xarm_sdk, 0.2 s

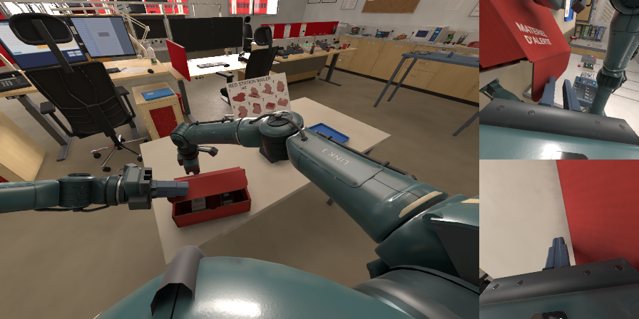R 584 27 67, 18 -1 -98, -98 3 -18, 0. L 395 51 206, -1 -95 -31, -8 -31 95, 16. Base. Head -16 43. Camera 109 -23 549, 70 -20 -68, -27 -96 0
right.set_servo_cartesian([584.0, 27.0, 66.6, -169.6, -0.3, -91.9])
right.set_gripper_position(0)
left.set_servo_cartesian([394.6, 50.5, 206.0, 108.4, -4.2, -1.8])
left.set_gripper_position(121)
base.move(0.0, 0.0, 0.0)
head.move(-15.9, 43.0)

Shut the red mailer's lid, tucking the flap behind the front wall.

right.set_servo_cartesian([585.2, 27.7, 61.6, -169.6, -0.3, -91.9])
left.set_servo_cartesian([388.7, 49.7, 190.7, 111.9, -10.7, -1.8])
left.set_gripper_position(122)
base.move(0.0, -0.1, 0.0)
head.move(-15.8, 43.0)
